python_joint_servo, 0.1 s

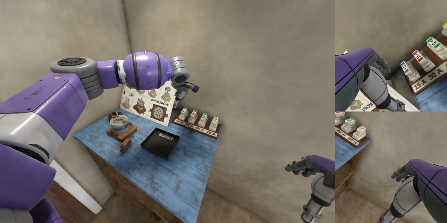R joints 90 55 -50 141 -127 102 -111, 433 -162 983, 0 0 -100, 100 0 0, 96, tips 15 -12 123, 21 106 124, 4 106 125, -13 107 122. L joints 130 46 -99 90 60 -72 48, 641 263 993, 0 25 -97, -100 -5 -1, 48, tips 15 -3 124, 15 -90 126, 6 -43 74, -10 -40 66. Torso joints 389. Base. Head 31 35. Camera 174 46 1287, 70 43 -57, 52 -85 0
right.servo_j([1.564, 0.956, -0.872, 2.454, -2.209, 1.777, -1.942])
right.gripper.move(0.096)
right.move_thumb(0.015, -0.012, 0.123)
right.move_index(0.021, 0.106, 0.124)
right.move_middle(0.004, 0.106, 0.125)
right.move_ring(-0.013, 0.107, 0.122)
left.servo_j([2.264, 0.809, -1.731, 1.575, 1.040, -1.265, 0.831])
left.gripper.move(0.048)
left.move_thumb(0.015, -0.003, 0.124)
left.move_index(0.015, -0.090, 0.126)
left.move_middle(0.006, -0.043, 0.074)
left.move_ring(-0.010, -0.040, 0.066)
torso.move(0.389)
base.move(0.000, 0.000, 0.000)
head.move(0.547, 0.603)

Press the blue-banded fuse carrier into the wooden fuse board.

right.servo_j([1.569, 0.954, -0.871, 2.454, -2.206, 1.782, -1.942])
left.servo_j([2.296, 0.841, -1.759, 1.645, 1.054, -1.282, 0.863])
left.move_index(0.016, -0.090, 0.126)
torso.move(0.388)
